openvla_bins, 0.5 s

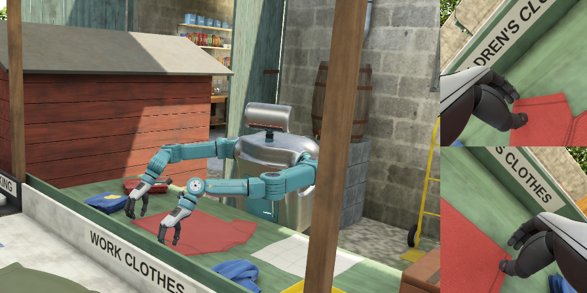R -344 285 1861, -7 98 21, -69 10 -71, 31, tips 15 25 124, 21 69 125, 4 71 125. L -181 350 1607, -6 98 20, 69 -11 72, 29, tips 15 -25 124, 21 -68 125, 4 -71 125. Base. Camera 718, 6 -98 -20

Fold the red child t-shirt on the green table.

127 136 129 128 128 128 88 128 128 128 128 128 128 128 128 128 128 135 130 128 128 128 89 128 132 129 128 125 129 128 126 129 128 128 128
